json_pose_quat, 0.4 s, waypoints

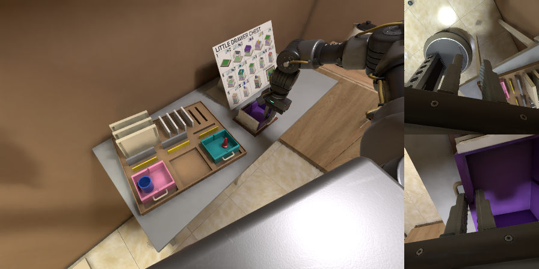R 491 -523 62, 0 0 -100, 96 27 0, 13. L 400 385 347, 0 0 -100, 87 -50 0, 26. Base. Camera 118 -31 649, 55 -26 -79, -42 -91 0
{"right": {"position": [0.491, -0.523, 0.062], "rotation": [0.001, 0.603, 0.798, 0.000], "gripper": 0.013}, "left": {"position": [0.400, 0.385, 0.347], "rotation": [0.001, 0.866, 0.500, 0.000], "gripper": 0.026}, "base": [0.000, 0.000, 0.000]}

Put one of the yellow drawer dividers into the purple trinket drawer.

{"right": {"position": [0.492, -0.521, 0.097], "rotation": [0.001, 0.603, 0.798, 0.003], "gripper": 0.022}, "left": {"rotation": [-0.002, 0.867, 0.498, 0.000]}}
